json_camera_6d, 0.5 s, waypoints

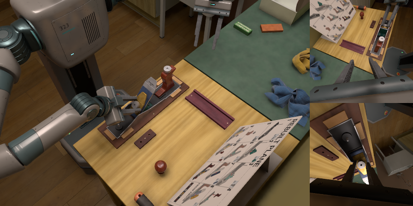R -76 6 1056, 53 -2 85, -33 -93 18, 38. L 194 -227 1065, -12 88 45, -96 -21 17, 58. Base. Camera 959, -3 -55 -83
{"right": {"position": [-0.076, 0.006, 1.056], "rotation": [-0.782, 0.371, 0.501, -0.326, -0.928, 0.178], "gripper": 0.038}, "left": {"position": [0.194, -0.227, 1.065], "rotation": [-0.249, 0.417, -0.874, -0.962, -0.215, 0.171], "gripper": 0.058}, "base": [0.000, 0.000, 0.000]}

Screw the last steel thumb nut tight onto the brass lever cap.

{"right": {"position": [-0.075, 0.008, 1.056], "rotation": [-0.804, -0.330, 0.495, 0.267, -0.944, -0.196], "gripper": 0.000}, "left": {"position": [0.194, -0.227, 1.065], "rotation": [-0.249, 0.417, -0.874, -0.962, -0.215, 0.171], "gripper": 0.058}, "base": [0.000, 0.000, 0.000]}
